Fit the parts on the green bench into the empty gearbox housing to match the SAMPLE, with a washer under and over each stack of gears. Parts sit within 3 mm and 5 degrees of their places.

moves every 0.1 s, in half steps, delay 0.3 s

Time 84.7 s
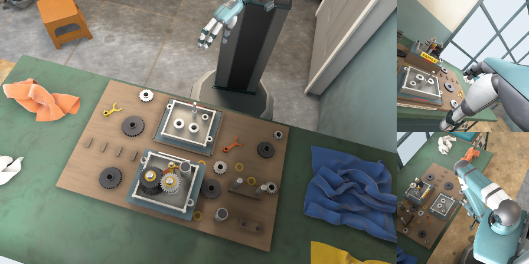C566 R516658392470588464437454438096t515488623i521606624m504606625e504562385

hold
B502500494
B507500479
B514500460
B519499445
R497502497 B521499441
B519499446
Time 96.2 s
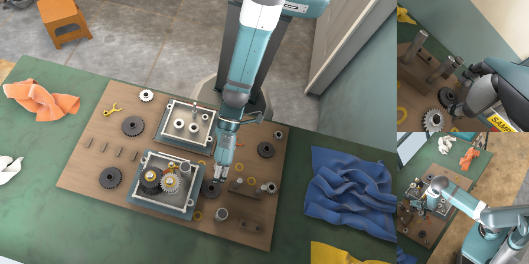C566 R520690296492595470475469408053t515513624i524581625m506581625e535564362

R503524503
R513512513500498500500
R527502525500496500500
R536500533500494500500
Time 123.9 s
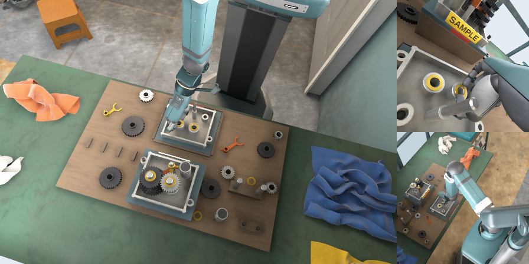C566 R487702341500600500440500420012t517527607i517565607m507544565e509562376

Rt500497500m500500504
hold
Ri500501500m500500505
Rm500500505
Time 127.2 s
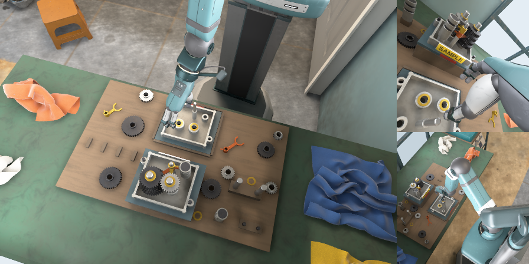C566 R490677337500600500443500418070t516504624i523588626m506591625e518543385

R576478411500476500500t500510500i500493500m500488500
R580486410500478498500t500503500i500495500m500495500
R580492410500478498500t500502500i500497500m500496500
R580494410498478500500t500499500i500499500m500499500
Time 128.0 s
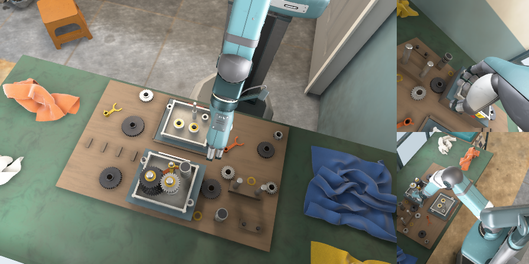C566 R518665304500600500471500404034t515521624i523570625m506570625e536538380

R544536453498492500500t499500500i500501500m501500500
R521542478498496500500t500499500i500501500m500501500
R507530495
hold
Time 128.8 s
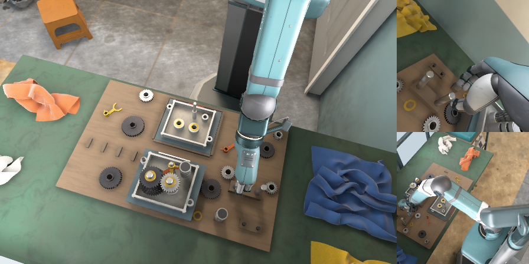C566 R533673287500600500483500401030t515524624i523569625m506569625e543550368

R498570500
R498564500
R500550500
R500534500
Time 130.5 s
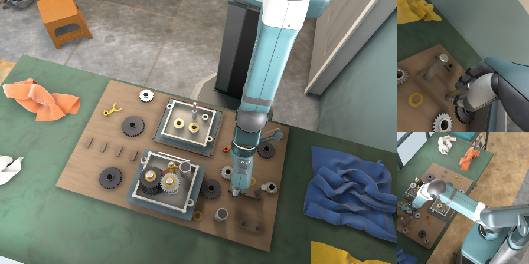C566 R533690287500600500483500401013t515532624i524561625m506560625e542562362

Rt501512496i499494498m500496497
Ri499494498
R500496500
R500478500i499494498
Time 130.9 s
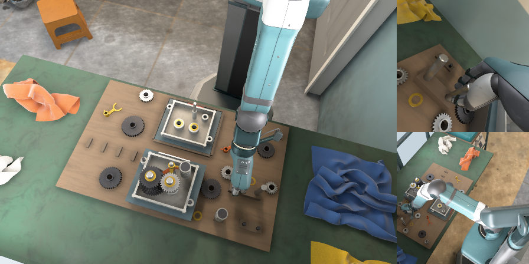C566 R533690287500600500483500401010t515533624i524559625m506558625e542562362

R500456500m500495498
R500434502t501511497
R494422507500502500500t501512496i499493498
R478416524500504500500t501514495m499494497
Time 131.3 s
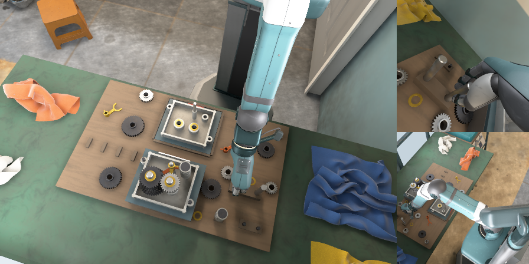C566 R533687287500600500483500401009t515534624i524558625m506557625e542561362

R461420544500508500500t501515495i498492497
R446440564500512500500
R438462576502516498500t501513496m500493497
R430482581502518498500
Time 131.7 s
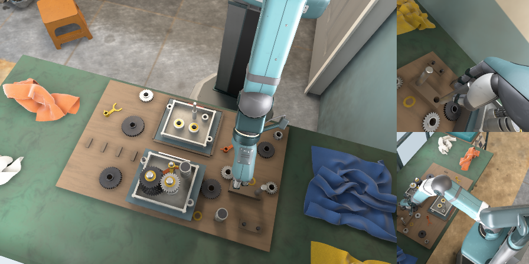C566 R531672290500600499481499402008t516535624i525558626m506557625e543550369

R428494582502518500500
R426502584500520500500
R426504584500520500500
R426506584500522500500
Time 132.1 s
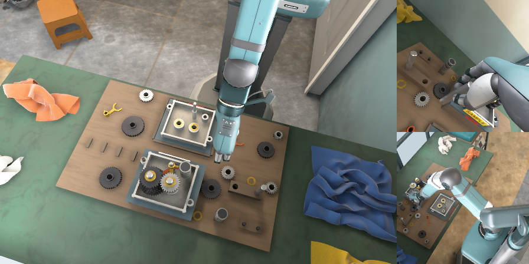C566 R520665303500600500471500404008t515535624i524558625m506557625e538539379

R425508585502522500500
R425510585502522500500
R427514584502522500500
R433526577500522500500
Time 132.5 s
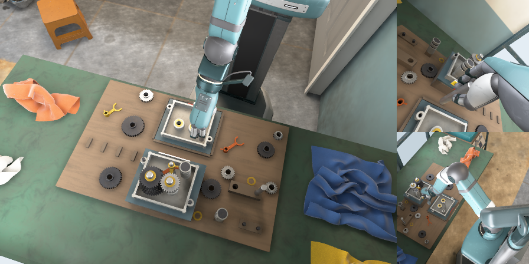C566 R504666322500600499456500410008t516534624i524558625m506557625e531536385

R444536565500520500500
R462542541
R483542519502504500500
R495528505
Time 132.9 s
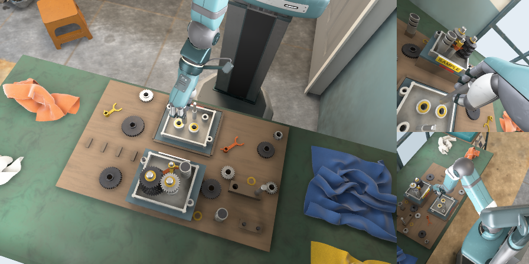C566 R491670337500600500443500418008t516534624i524558625m506557625e524535390

R498510502
hold
hold
R497506497
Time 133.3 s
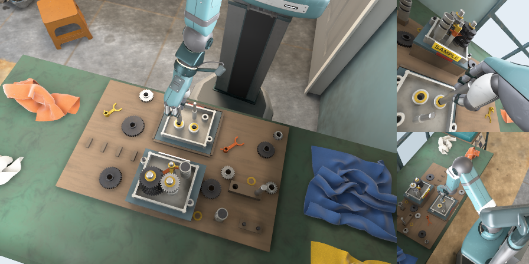C566 R488677341500600500440500420008t516534624i524558625m506557625e518540388

R495512495
R497516497
R500516500
R502516500
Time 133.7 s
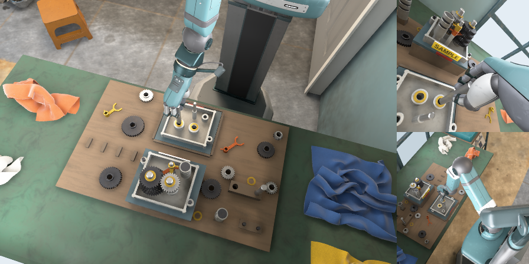C566 R487678341500600500440500420008t516534624i524558625m506557625e517541387

R500514500
R500510500
hold
hold
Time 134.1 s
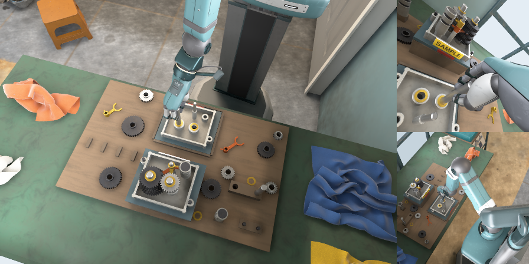C566 R487682340500600500440500420008t516534624i524558625m506557625e516544385

hold
R502508502
R503516505
R501520504
R500516502
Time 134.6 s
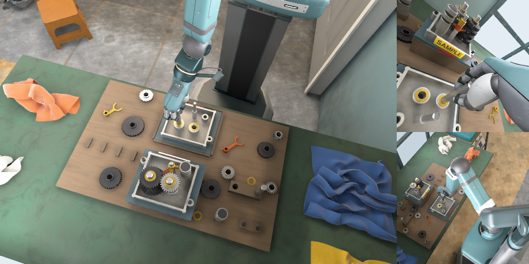C566 R487683340500600500440500420008t516534624i524558625m506557625e515545384

hold
R502502502
hold
hold
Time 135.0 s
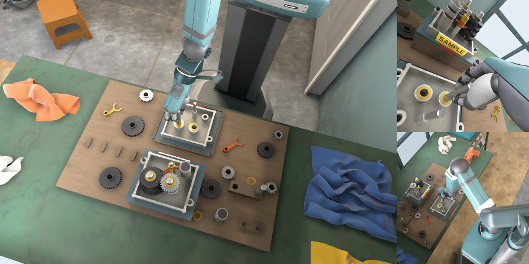C566 R487686341500600500440500420008t516534624i524558625m506557625e514548383

R500502500t501511497i499494498m500496498
Rt500504499i500498499m500498499
Rt500499500i500501500m500501500
Rt500497500i500503500m500503500
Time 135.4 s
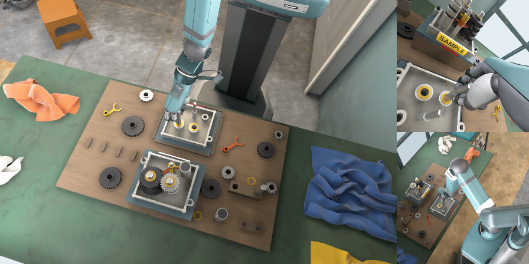C566 R487687341500600500440500420008t516534624i524558625m506557625e514548383

Rt500495500i500505500m500505500
Rt500490500i500511500m500512500
Rt500493500i499509500m500510500
Ri499505500m500506500
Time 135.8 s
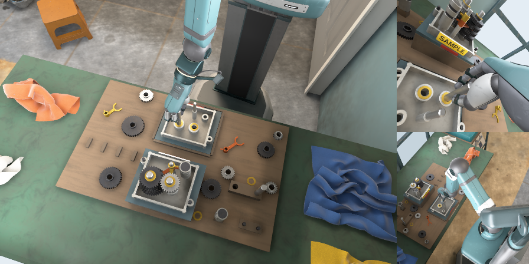C566 R487687341500600500440500420012t516532624i524560625m506558625e514548383

hold
hold
hold
R500498500
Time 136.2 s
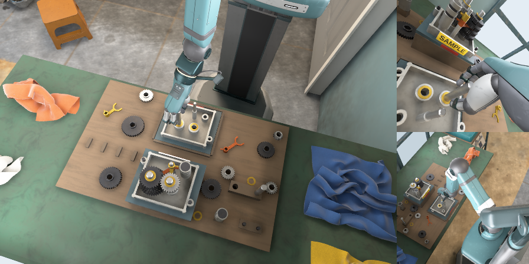C566 R487687341500600500440500420030t516524624i524569625m506569625e514548382

R500496500
R500484500
R500468500
R500440500
R505420497
R523420479500492500500
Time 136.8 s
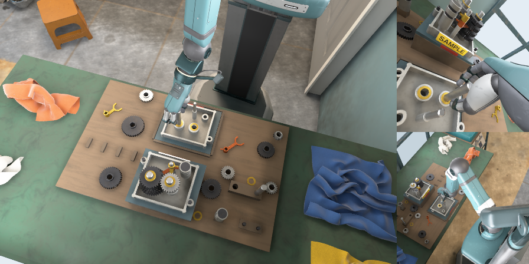C566 R487686341500600500440500420030t515524624i524569625m506569625e514547383

R545436457500486500500
R566464437500480500500
R576486427500476500500
R583498423500474500500
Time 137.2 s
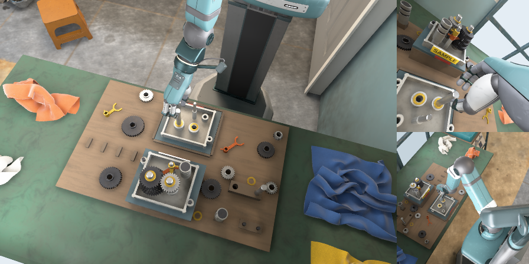C566 R489672340500600500441500419030t515524624i524569625m506569625e521537390

R586500421500476500500
R586502421500476500500
R586502421500478500500
R586502421498478500500
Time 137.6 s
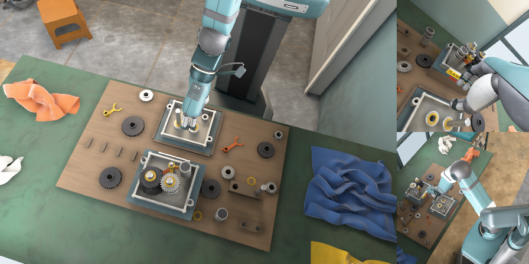C566 R503667326500600500455500411030t516524624i524569625m506569625e530535387

R588502422498478500500
R587502424500480500500
R585502423500480498500
R585502423500482500500
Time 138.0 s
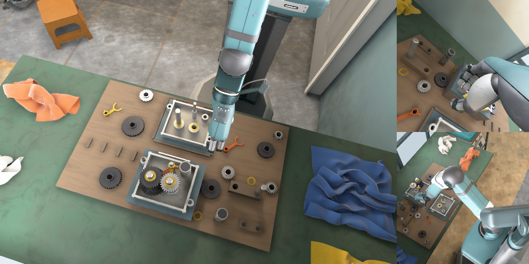C566 R519667310500600500470500404030t516524624i524569625m506569625e537538380

R585500423498482500500
R582502428498484500500
R572508436498486500500
R546522459
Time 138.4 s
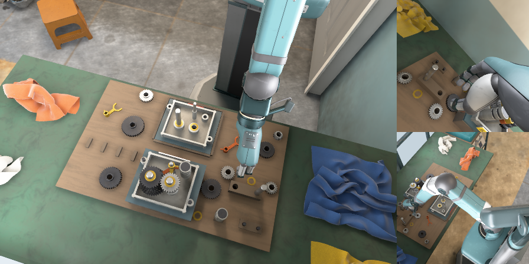C566 R534668297500600501483501402030t516524624i524569625m506569625e545543374

R520534484
R504528499
hold
hold
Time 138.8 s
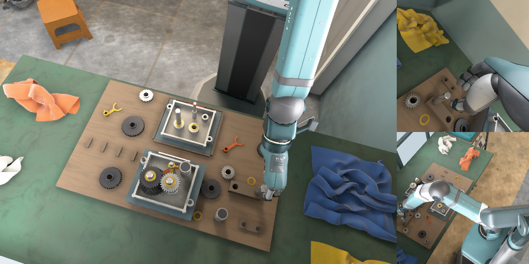C566 R549669283500600500494500400030t516524624i524569625m506569625e551550368

R500500500500500500500
R498504500
R498526500
R498550500
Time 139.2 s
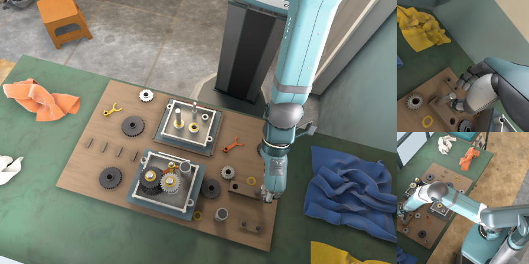C566 R550673282500600500494500400030t516524624i524569625m506569625e551552366

R500566500
R500566500
R500552500
R500534502
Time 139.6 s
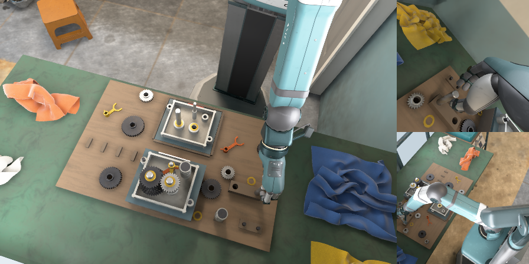C566 R550678282500600500494500400030t516524624i524569625m506569625e551555364

R500516500
hold
hold
R500500502
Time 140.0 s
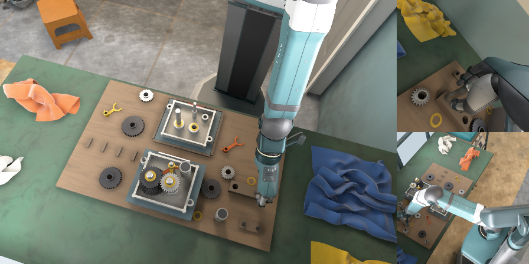C566 R550689282500600500494500400030t516524624i524569625m506569625e551563360

Rt500504500i500496500m500496500
hold
Rt500504500i500496500m500496500
Rt499504500i500495500m500496500
Rm500496500
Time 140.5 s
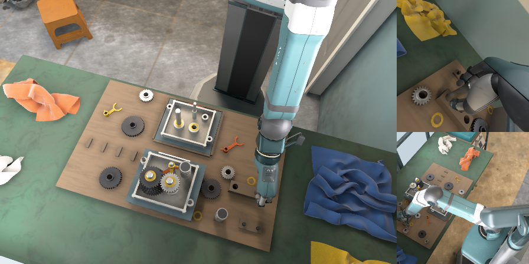C566 R550690282500600500494500400026t516526624i524567625m506567625e551564360

Rt500503500i500495500m500496500
Rt500503500i500495500m500496500
Rt500504500i500495500m500496500
Rt500504500i500495500m500496500
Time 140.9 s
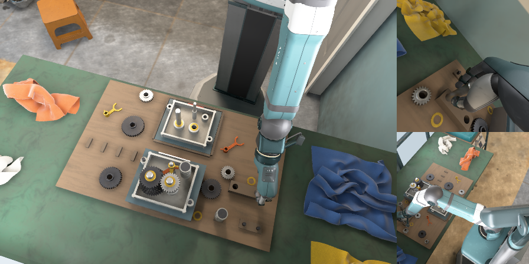C566 R550690282500600500494500400017t515530624i524562625m506562625e551564360

Rt500499500i500499500m501500500
Rt501505499i499497499m500498499
Rt501512496i499495497m500495497
R500496500t502516495i498493497m499493497
R500478500t501514495
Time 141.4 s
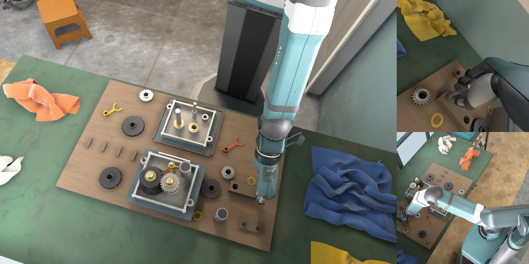C566 R550690282500600500494500400012t515532625i524558626m507560625e551564360

R500456500t501514495i498492497m500493497
R498434502m500493497
R493426511
R480442541500504500500
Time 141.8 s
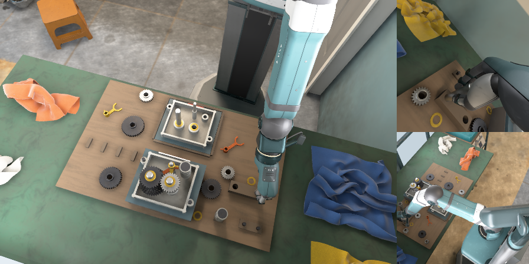C566 R550687282500600500494500400009t515535624i523558625m506559625e551563360

R465466574500508500500
R452484594500510500500
R448492595502512500500
R442496593502514500500
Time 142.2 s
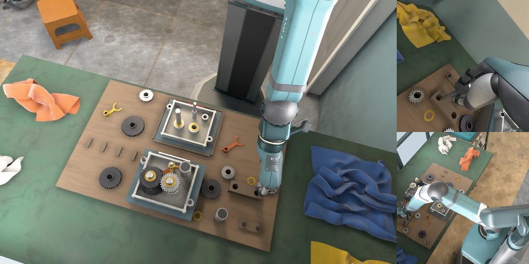C566 R547675287500600500492500400008t515535624i523558625m506559625e550552366

R437496588502516500500
R431496587502518500500
R426494582500520500500
R419494576500522500500
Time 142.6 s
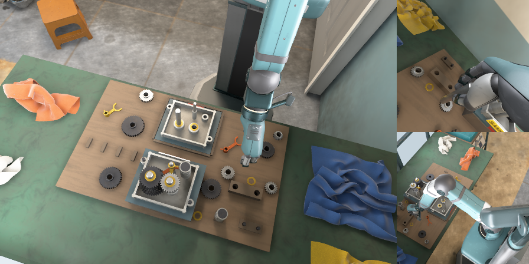C566 R537674306500600499483499401008t515535624i523558625m506559625e545543374

R414494573502524500500
R411496568502526500500
R408496563500526500500
R411498558500524500500
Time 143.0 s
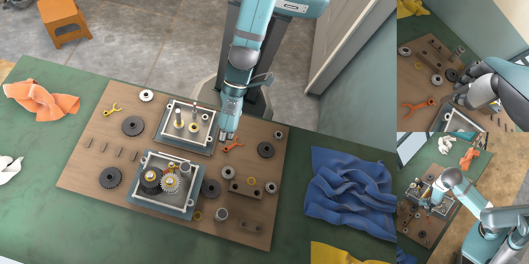C566 R522673322500600499469499405008t515535624i523558625m506559625e538538380

R419504549502522500500
R446520531502514500500
R475532513
R493526503
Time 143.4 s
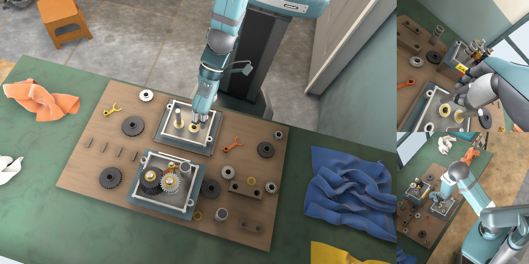C566 R507672333500600499454500411008t515535624i523558625m506559625e529536386

hold
hold
hold
R498508500
